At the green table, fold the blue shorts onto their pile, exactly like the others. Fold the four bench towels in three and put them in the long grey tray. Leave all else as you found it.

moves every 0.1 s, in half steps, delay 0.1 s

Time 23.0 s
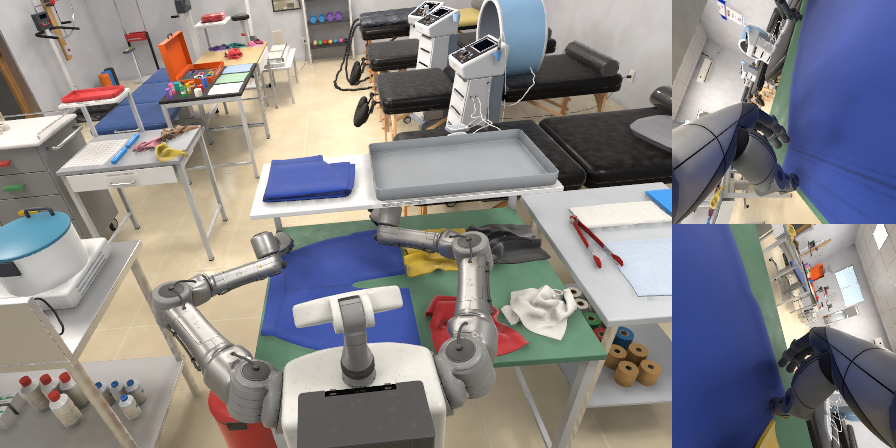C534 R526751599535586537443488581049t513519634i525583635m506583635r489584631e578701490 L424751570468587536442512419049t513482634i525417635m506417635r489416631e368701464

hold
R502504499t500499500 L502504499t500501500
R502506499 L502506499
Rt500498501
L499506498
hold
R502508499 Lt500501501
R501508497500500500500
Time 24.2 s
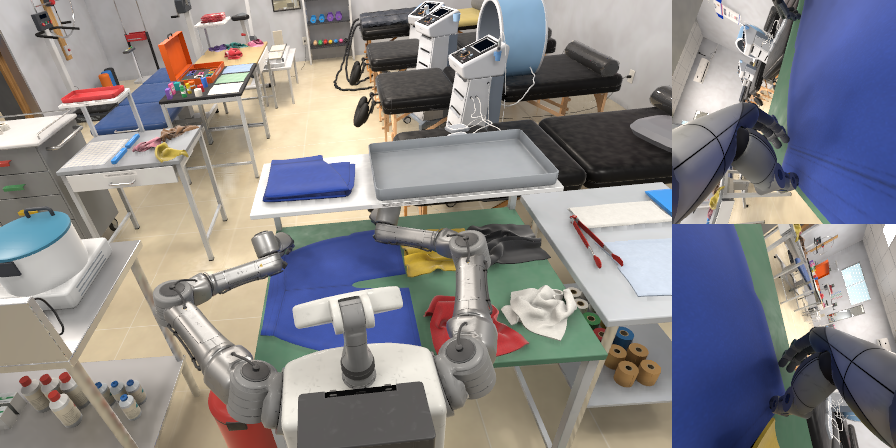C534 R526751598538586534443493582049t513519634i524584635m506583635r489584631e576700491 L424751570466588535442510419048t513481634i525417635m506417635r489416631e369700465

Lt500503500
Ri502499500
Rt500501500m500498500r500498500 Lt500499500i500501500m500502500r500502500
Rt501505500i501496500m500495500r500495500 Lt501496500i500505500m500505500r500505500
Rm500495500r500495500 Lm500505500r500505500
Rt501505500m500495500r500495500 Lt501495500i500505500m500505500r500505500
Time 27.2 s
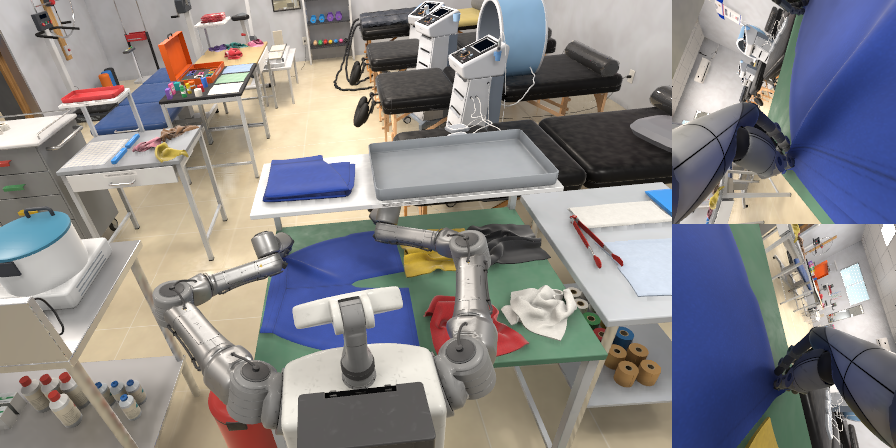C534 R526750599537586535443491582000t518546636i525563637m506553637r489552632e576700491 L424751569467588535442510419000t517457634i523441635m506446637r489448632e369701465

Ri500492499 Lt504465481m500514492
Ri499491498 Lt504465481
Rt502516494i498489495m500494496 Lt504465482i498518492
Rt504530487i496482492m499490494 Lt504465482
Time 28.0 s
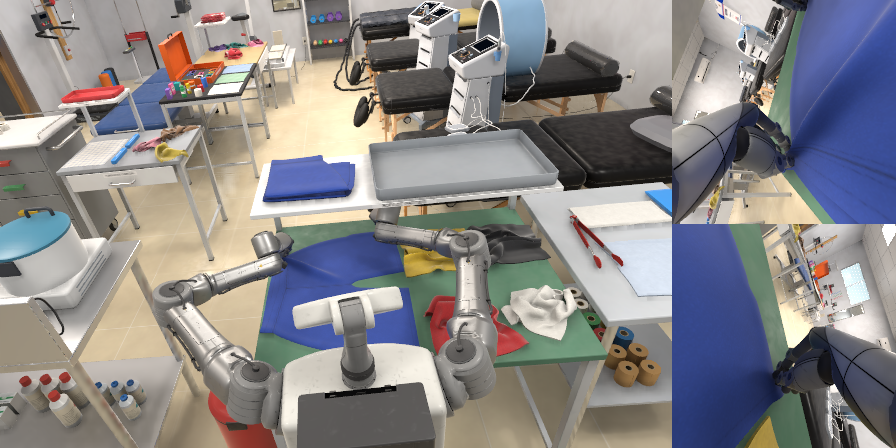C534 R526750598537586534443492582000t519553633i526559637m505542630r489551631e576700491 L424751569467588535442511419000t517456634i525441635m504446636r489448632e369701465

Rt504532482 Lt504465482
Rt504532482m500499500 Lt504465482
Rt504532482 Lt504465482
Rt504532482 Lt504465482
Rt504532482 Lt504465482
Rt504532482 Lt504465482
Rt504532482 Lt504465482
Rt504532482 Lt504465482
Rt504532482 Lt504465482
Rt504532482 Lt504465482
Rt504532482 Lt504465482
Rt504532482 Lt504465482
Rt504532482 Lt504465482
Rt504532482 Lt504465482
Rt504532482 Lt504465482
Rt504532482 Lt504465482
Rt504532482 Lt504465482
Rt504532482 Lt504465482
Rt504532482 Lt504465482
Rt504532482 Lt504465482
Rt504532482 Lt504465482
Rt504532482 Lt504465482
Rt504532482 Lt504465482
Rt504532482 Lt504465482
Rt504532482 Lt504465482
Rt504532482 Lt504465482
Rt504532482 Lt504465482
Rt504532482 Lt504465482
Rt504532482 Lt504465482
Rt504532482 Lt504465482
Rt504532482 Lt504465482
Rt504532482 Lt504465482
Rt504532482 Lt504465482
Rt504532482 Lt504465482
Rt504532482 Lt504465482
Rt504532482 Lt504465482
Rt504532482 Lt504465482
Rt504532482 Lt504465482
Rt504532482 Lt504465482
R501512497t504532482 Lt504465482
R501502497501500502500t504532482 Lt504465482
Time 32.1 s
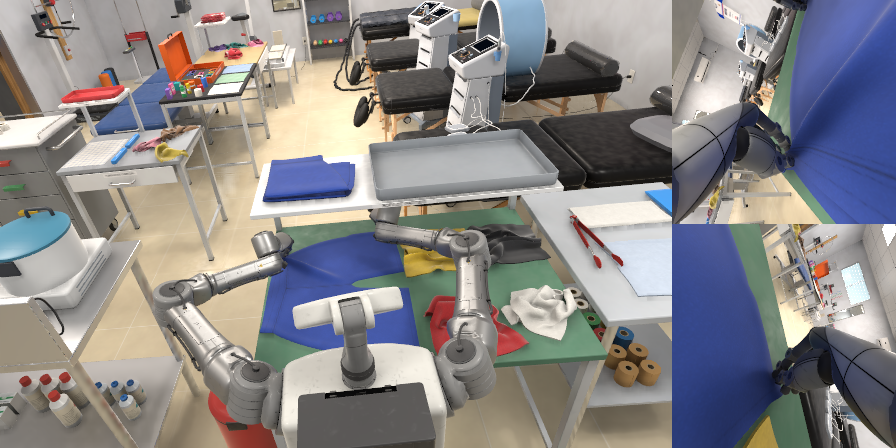C534 R526750598537586534443492582000t519554633i527559637m506542631r489551631e576700491 L424751569467588535442510419000t517456634i525441635m504446636r489448632e369701465

R501492497503500503500t504532482 Lt504465482
R501490497t504532482 Lt504465482
Rt504532482 Lt504465482
Rt504532482 Lt504465482
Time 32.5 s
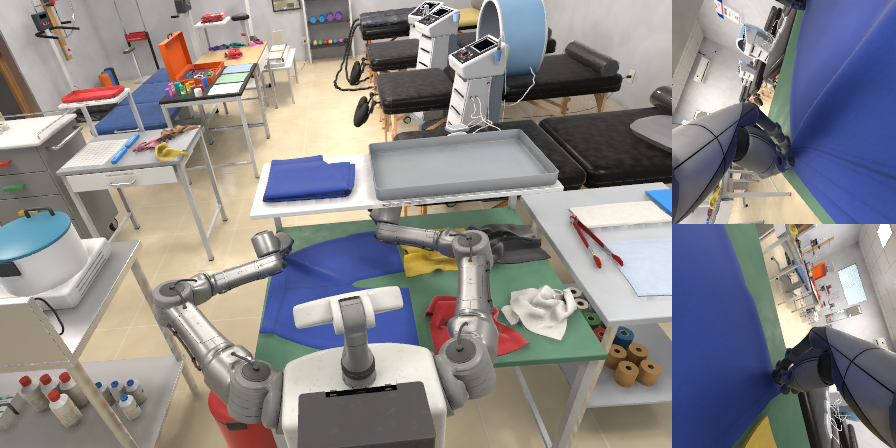C534 R526749598536586536443490582000t519554633i527559637m506542631r489551631e578700490 L424751570467588535442510419000t517456634i525441635m504446636r489448632e369701464

Rt504532483 Lt504465482
Rt504531483i493477490 Lt504465482
R491498491497498503500t501520489i495485493m500505501r500507501 Lt504465482
R482500484494498507500t496488501i499504499m502525506r499519502 Lt504465482
R483500486494500507500t494467502i499523500m503541506r500534500 Lt504465482
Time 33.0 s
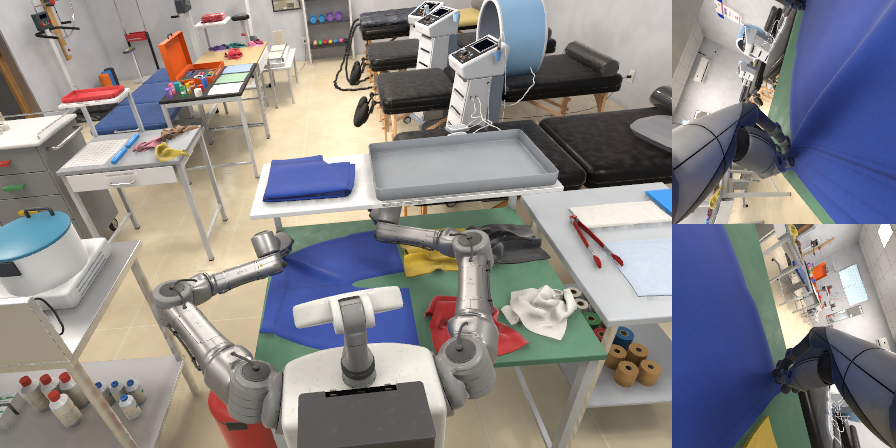C534 R525749597534588534443490581000t519554633i527561637m506548632r489560633e578699490 L424751570467588535442510419000t517456634i525441635m504446636r489448632e369700464

Rt494464502i499524500m501536504 Lt504465482
Rt495469500i498520499m499518499r500514498 Lt504465482
Ri499511499m498510499r500507499 Lt504465482
Lt504465482
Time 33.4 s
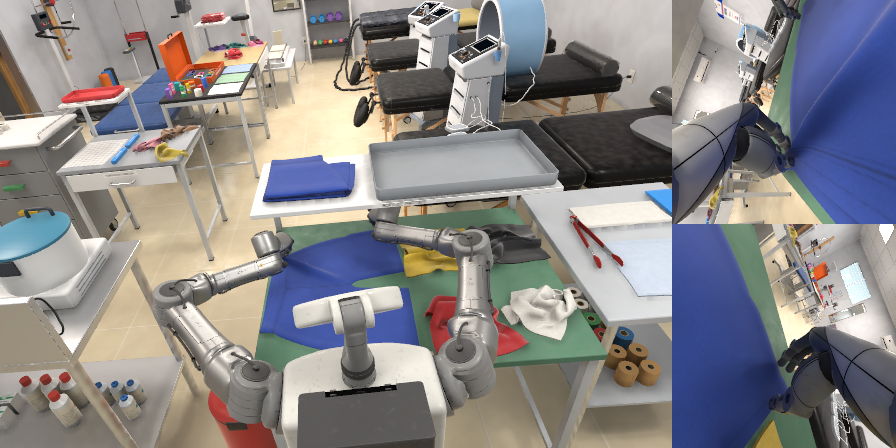C534 R524749596533589533443490582055t513515634i525587636m507585635r489587631e578699490 L424751570467588535442510419000t517456634i525441635m504446636r489448632e369700465

Rm500505500 Lt504465482
Rt500499500 Lt504465482
Rt500499500 Lt504465482
Lt504465482
Lt504465482
Lt504465482
Lt504465482
Lt504465482
Lt504465482
Lt504465482
Lt504465482
Lt504465482
Lt504465482
Lt504465482
Lt504465482
Lt504465482
R499498494 Lt504465482
R500500489 Lt504465482
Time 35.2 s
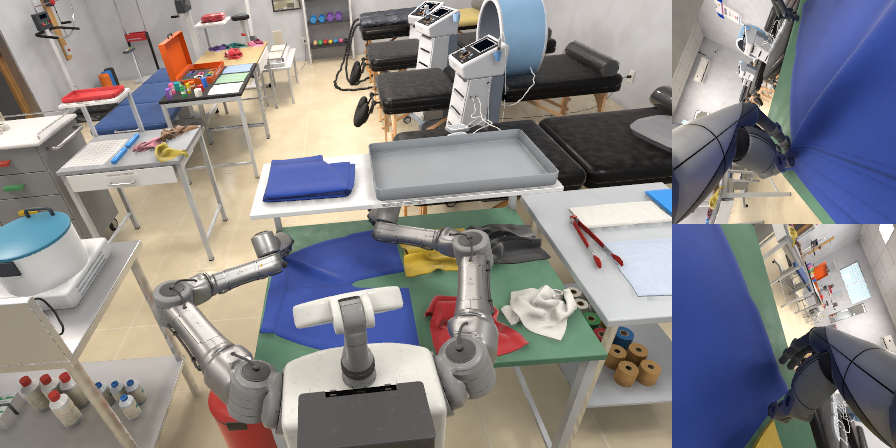C534 R523749596533589533443490582062t512512634i525590636m507590635r489590631e578699490 L424751570467588535442510419000t517456634i525441635m504446636r489448632e369700464

R498502486 Lt504465482
R497504484 Lt504465482
R499506487 Lt504465482
R499510492 Lt504465482
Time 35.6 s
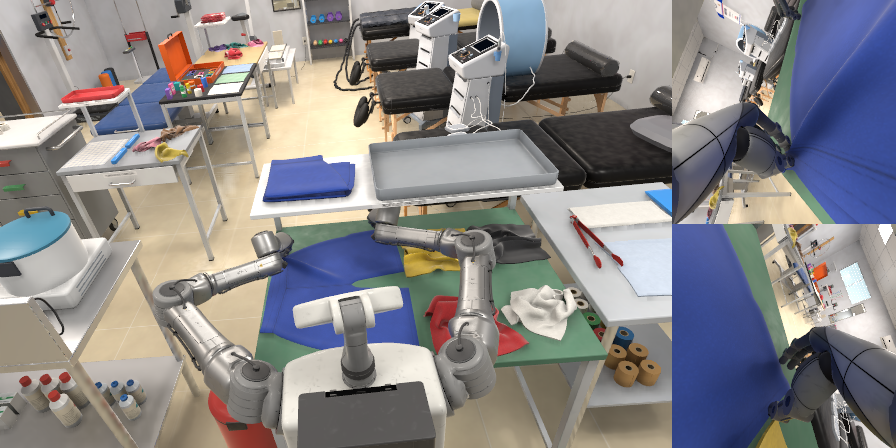C534 R523749593533588533443490582062t512512634i525590636m507590635r489590631e580700490 L424751570467588535442510419000t517456634i525441635m504446636r489448632e369701464

R500512496 Lt504465482
R501510497 Lt504465482
R500508500 Lt504465482
R500508500 Lt504465482
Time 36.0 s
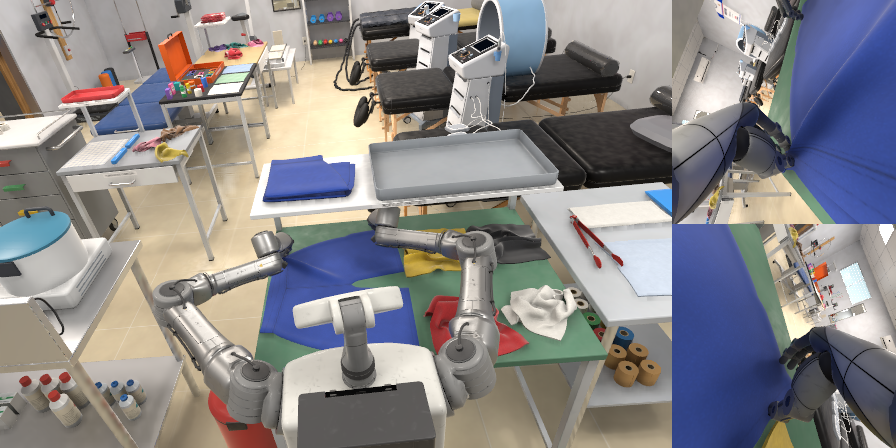C534 R523751593533588533443490582061t512512634i525590636m507590635r489590631e580701490 L424751569467588535442510419000t517456634i525441635m504446636r489448632e369701465

Ri500500499 Lt504465482
Lt504465482
Rt500501500m500499500r500499500 Lt504465482
Rt501504500i500496500m500495500r500495500 Lt504465482
Rt501505500i500494500 Lt504465482
Rm500495500r500495500 Lt504465482
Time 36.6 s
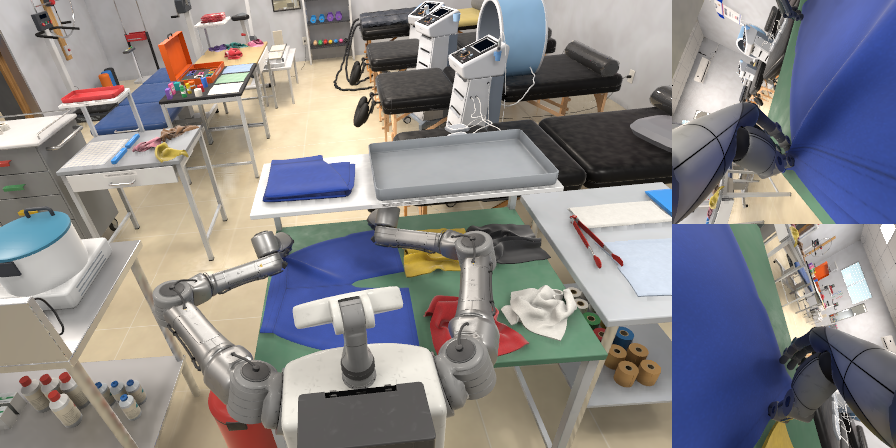C534 R523751593533588533443491582059t512513634i525588635m507587635r489587631e580701490 L424751569467588535442510419000t517456634i525441635m504446636r489448632e369701465

Rt501505500i500495500m500495500r500495500 Lt504465482
Ri500495500m500495500r500495500 Lt504465482
Rt501505500i500495500m500495500r500495500 Lt504465482
Rt501505500i500495500m500495500r500495500 Lt504465482
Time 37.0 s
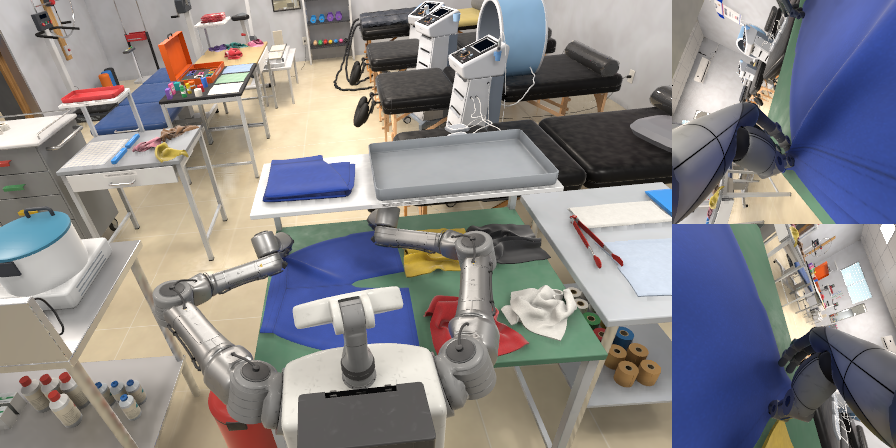C534 R523751593533588533443491582051t513515634i525583635m507580635r489580631e580701490 L424751569467588535442510419000t517456634i525441635m504446636r489448632e369701465

Rt501505500i500495500m500495500r500495500 Lt504465482
Rt501505500i500495500m500495500r500495500 Lt504465482
Rt501505500i500495500m500495500r500495500 Lt504465482
Rt501506500i500495500m500495500r500495500 Lt504465482
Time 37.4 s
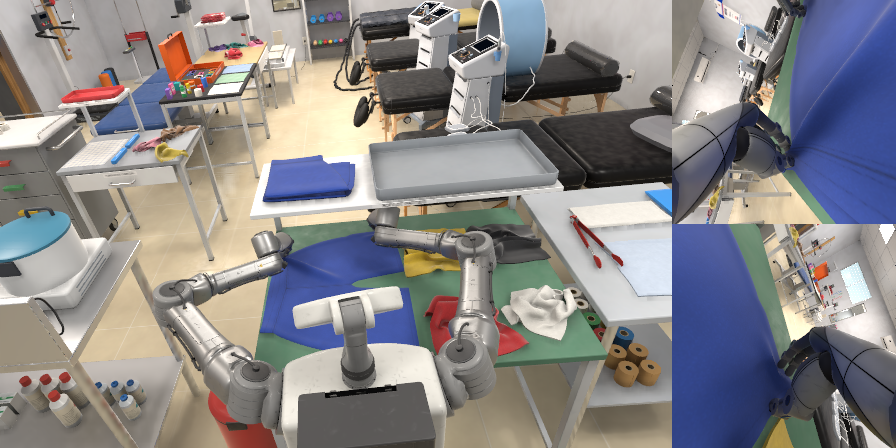C534 R523751593533588533443491582043t513517634i525579635m507574635r489574631e580701490 L424751569467588535442510419000t517456634i525441635m504446636r489448632e369701465

Ri500495500m500495500r500495500 Lt504465482
Rt501506500i500494500m500495500r500495500 Lt504465482
Rt501506500i500494500m500495500r500495500 Lt504465482
Rt501506500i500493500m500495500r500495500 Lt504465482
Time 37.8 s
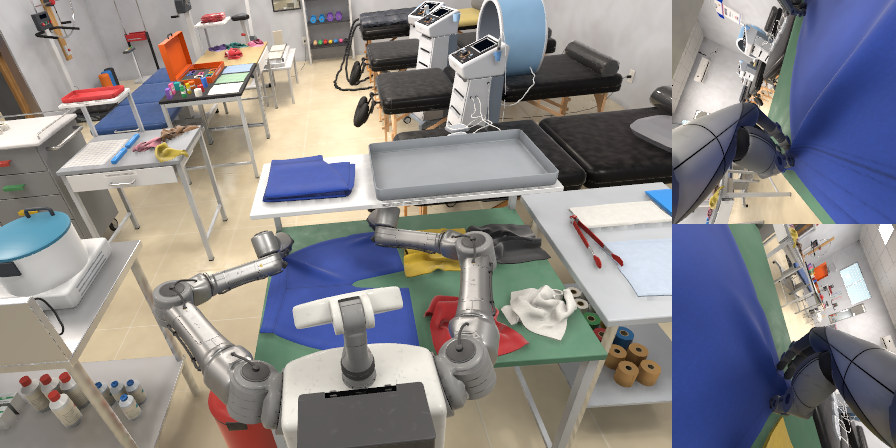C534 R523751593533588533443490582034t514522634i525575636m507567636r489567631e580701490 L424751569467588535442510419000t517456634i525441635m504446636r489448632e369701465

Rt501506500i500493500m500495500r500495500 Lt504465482
Rt501506500i500497499m500494500r500495500 Lt504465482
Rt501506500m500494500r500495500 Lt504465482
Rt501506500m500494500r500495500 Lt504465482
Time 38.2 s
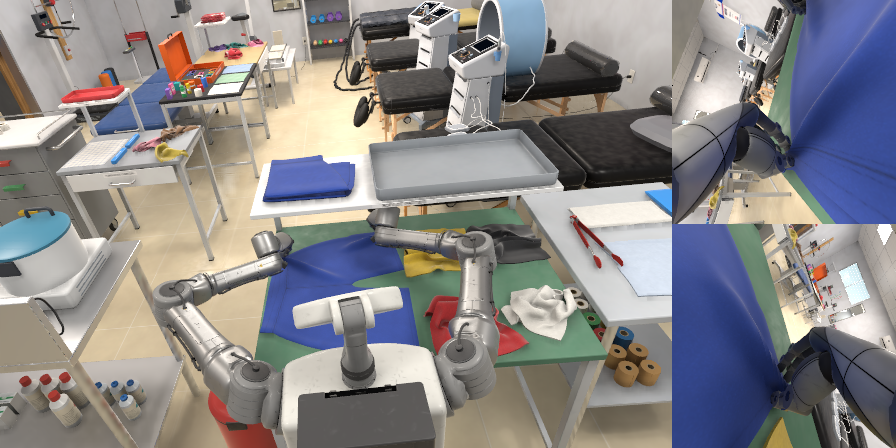C534 R522751593532588534443490582023t515527634i525572636m507560636r489561632e580701490 L424751569467588535442510419000t517456634i525441635m504446636r489448632e369701465

Rt501507500i500499500m500494500r500494500 Lt504465482
Rt501507500m500494500r500494500 Lt504465482
Rt501507500m500495500r500495500 Lt504465482
Rt501507500m500497499 Lt504465482
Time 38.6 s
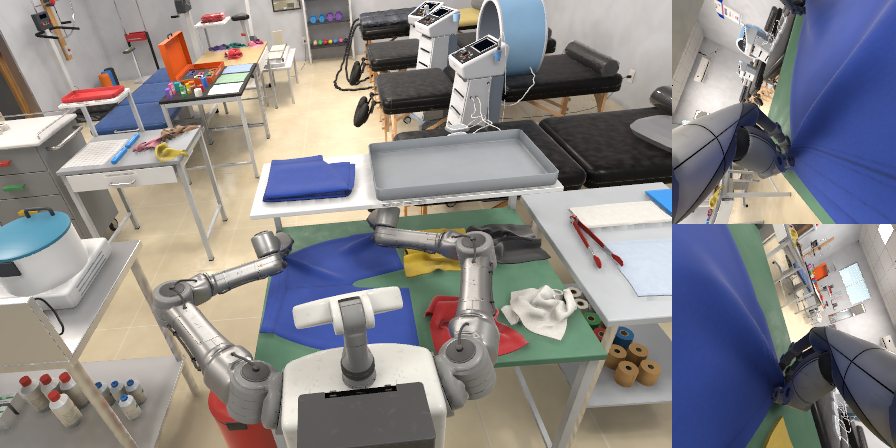C534 R523751592533588533443490582014t516533635i525572636m507553636r489554632e580701490 L424751569467588535442510419000t517456634i525441635m504446636r489448632e369701465

Rt501508500 Lt504465482
Rt501508499 Lt504465482
Rt502509499 Lt504465482
Rt502514496i499493499m499495498r500504500 Lt504465482
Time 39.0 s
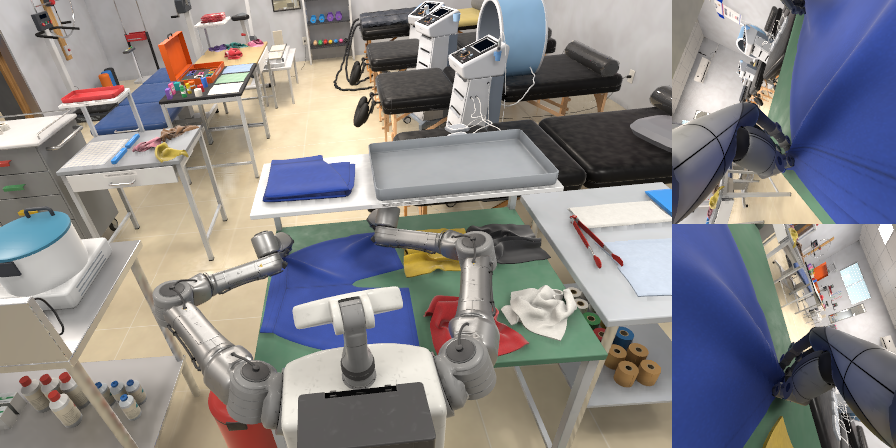C534 R523751592533588533443490582009t516537636i525572636m507553636r489552632e580701490 L424751569467588535442510419000t517456634i525441635m504446636r489448632e369701465

Rt503527489i499486496m499491495r500503500 Lt504465482
Rt505538481i498479493m499487493 Lt504465482
Rt505536481m499486492 Lt504465482
Rt504532483 Lt504465482
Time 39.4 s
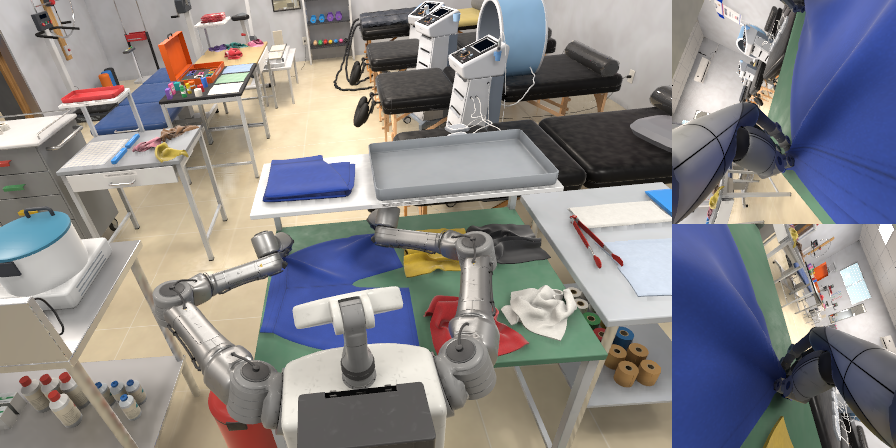C534 R523751593533589533443490582000t518547633i524562633m503554637r489554632e580701490 L424751569467588535442510419000t517456634i525441635m504446636r489448632e369701465

Rt504530484 Lt504465482
Rt504530484 Lt504465482
Rt504530484 Lt504465482
Rt504530484 Lt504465482
Rt503530484 Lt504465482
Rt503530484 Lt504465482
R503504497503500501500t503530484 L499504498502500499500t504465482
R504498494505500502500t503530484e512502497 L498500496504500498500t504465482
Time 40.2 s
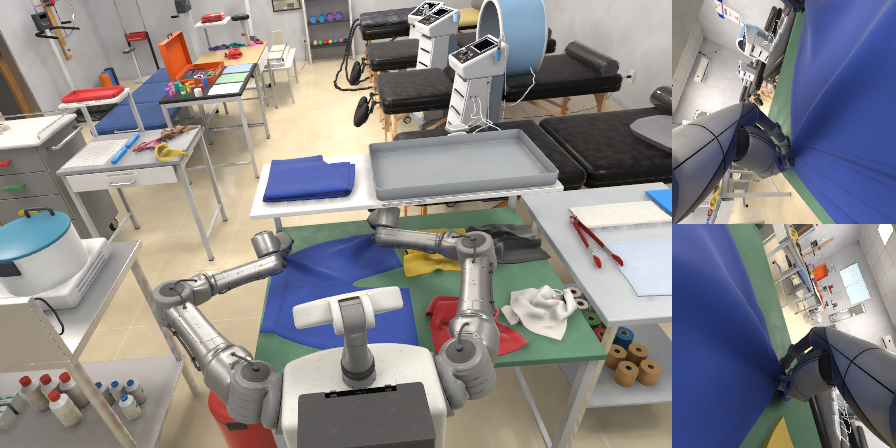C534 R523751592532588533443490582000t518548633i524563634m504554636r489554631e581701489 L424751569467588535442510419000t517456634i525441635m504446636r489448632e369701464

R504492489511500506500t503530484e521504493 L499492494506500495500t504465482
R504484485514500507500t503530484 L500484489512500492500t504466482
R504478479515500509500t503530484 L500478485514500492500t504466482
R503474477517500508500t503529484 L499476483512500492500t504466482
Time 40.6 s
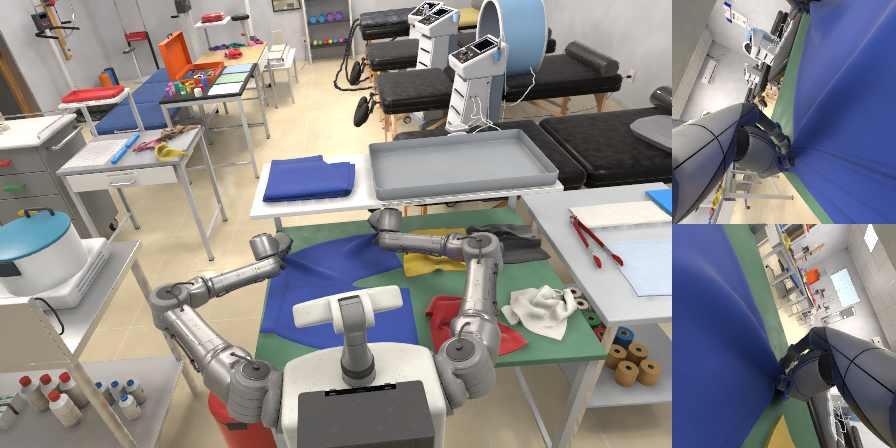C534 R523749591529587541444481581000t518548633i524563634m504554636r489554631e587702487 L424749568470587540443518420000t518456634i525441635m504446636r489448632e365703461

R502476475517500508500t503529484i498486494 L499478483510500493500t504466482
R503476472514500507500t503529484 L502480484509500491500t503471486i497515493m501512494
R504476470514502507500t503529484 L501480482510500493500t502479491i498511496m502509496
R503474468514502507500t503529484 L499478478510500493500t501484494i498508497m503507496
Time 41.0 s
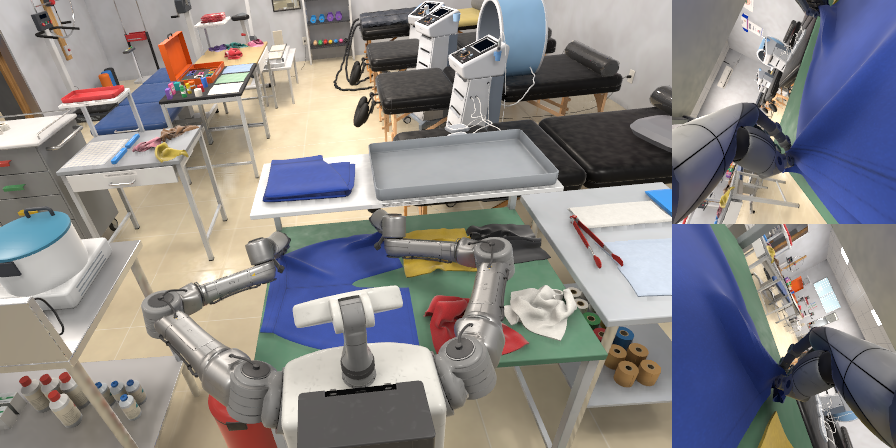C534 R523743586525583550445469578000t518549632i524564634m504554636r489554631e594705484 L424744566476585547444527421000t518456634i525441635m503447636r489449631e361704457

R502478471511500506500t503529484 L500482480508500494500t501484494
R500484476508500503500t503529484 L498486486506500495500t501484494
R501490487t503529484 L500494491t502484494m499509496
Rt503529484 Lt502484494
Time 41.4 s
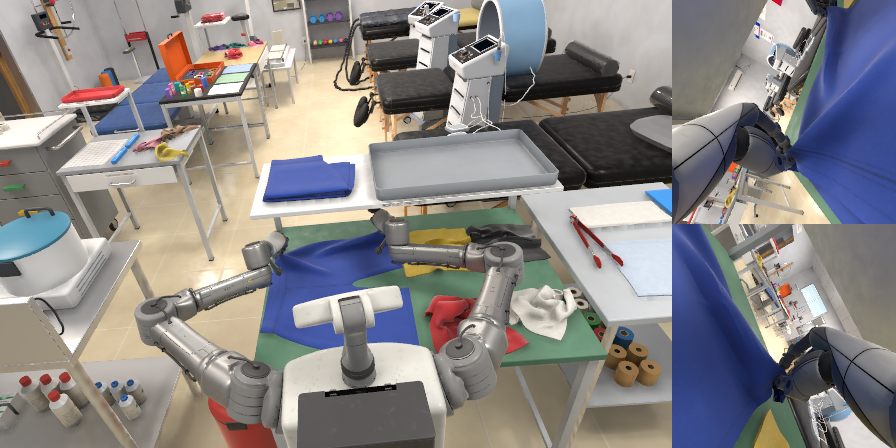C534 R523739581522580556447461575000t518549632i524564634m504554636r489554631e598706482 L424741562479583552446534423000t518456634i524440635m507445637r489449631e358706453

R501498497t503529484 Lt502484494
Rt503529484 Lt502484494
Rt503529484 Lt502484494
Rt503529484 Lt502484494
R502492490503500501500t503529484 L501492493502500499500t502484494
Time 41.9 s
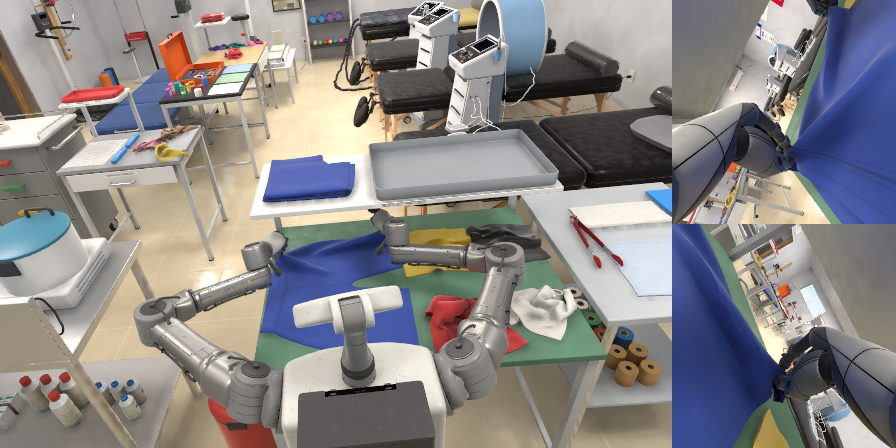C534 R523739580522580556447461576000t518549632i524564634m504554636r489554631e598706481 L424741562479583551446534423000t517456634i524440635m507446637r489449631e358706454

R502484479506500504500t503529484 L501486487504500498500t502484494
R501474467507500506500t503529484 L501478478505500498500t502484494
R501468458508500508500t503529484e521496488 L500472471506500495500t502484494
R503464453510500507500t503529484e528494483 L500470470508500494500t502484494e491502491
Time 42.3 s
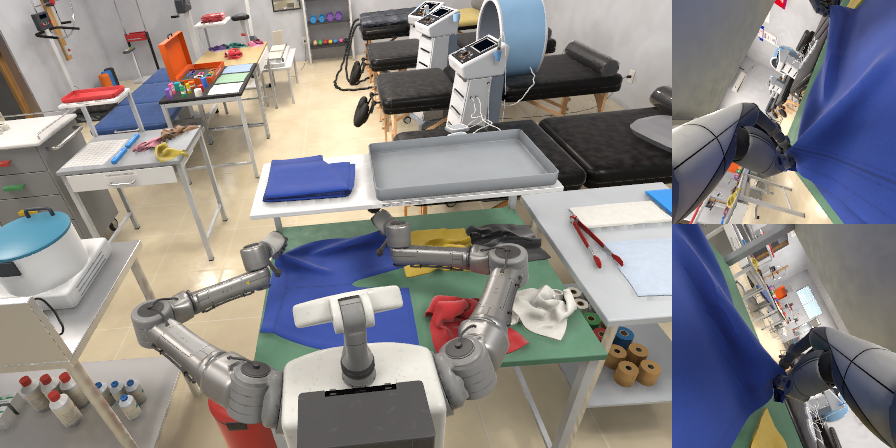C534 R523735576520578559448457574000t518549632i524564634m504554636r489554631e603706479 L424738559480582554446537424000t517456634i524440635m507446637r489449631e356705450

R503466448510500507500t503529484e527500481 L500472471508500494500t502484494e486496482
R504470450509500505500t503529484e523502483 L500476471506500495500t502484494
R503476448506500504500t503529484e520498487 L500480471505500496500t502484494
R503474448503500503500t503529484e518490487 L499480474505500498500t502484494
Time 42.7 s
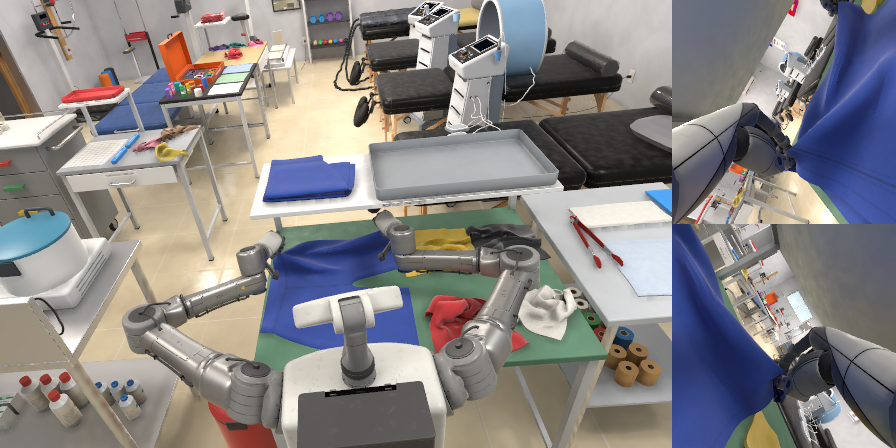C534 R524729566516575565450450571000t518549632i524564634m504554636r489554631e608705475 L424732554483580558448543426000t517456634i524440635m507446637r489449631e353704446

R504478446t503529484e518490487 L501484473504500498500t502484494
R504476446t503529484e518484487 L500480476504500498500t502484494
R503480444t503529484 L502486475t502484494
R503484453t503529484 L502490479502500499500t502484494
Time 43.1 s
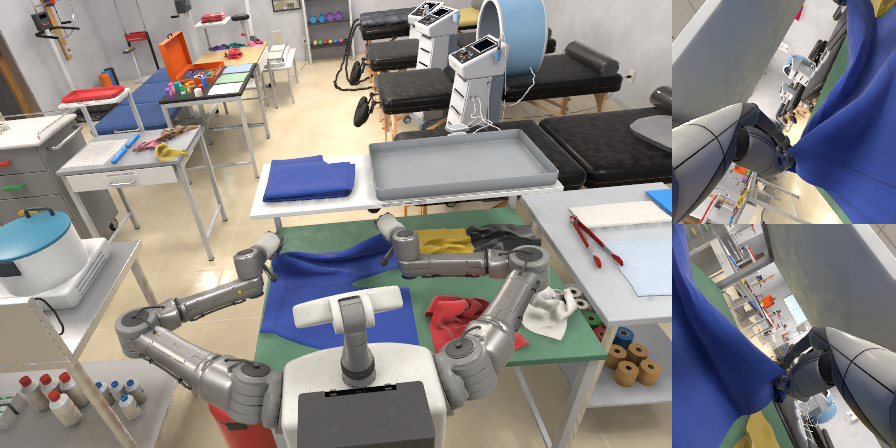C534 R524724554516574566451448570000t518549632i524564634m504554636r489554631e613702471 L424729548485578560449546428000t517456634i524440635m507446637r489449631e351703442

R503488463t503529484 L500492485t502484494
R501496478t503529484 L500496491t502484494
R500498491t503529484 Lt502484494
Rt503529484 Lt502484494
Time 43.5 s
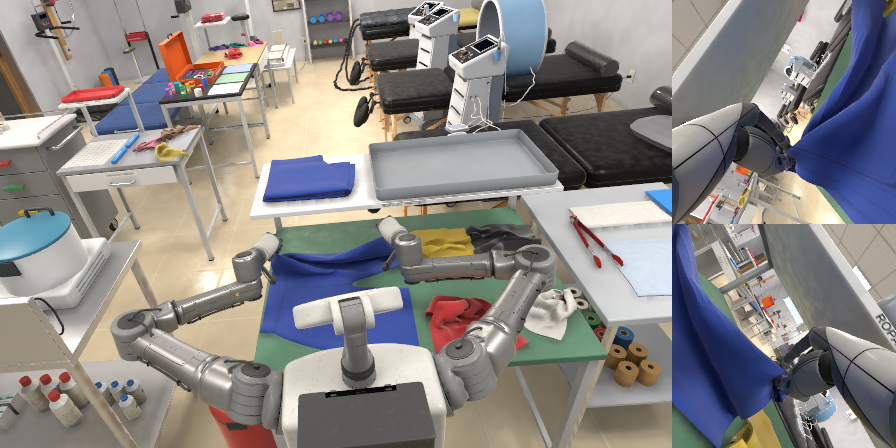C534 R524722548516574565451448570000t518549632i524564634m504554636r489554631e614702470 L424728546485578561449547428000t517456634i524440635m507446637r489449631e350703441

Rt503529484 Lt502484494
Rt503529484 Lt502484494
Rt503529484 Lt502484494 B497500500
Rt503529484 Lt502484494 B486500500
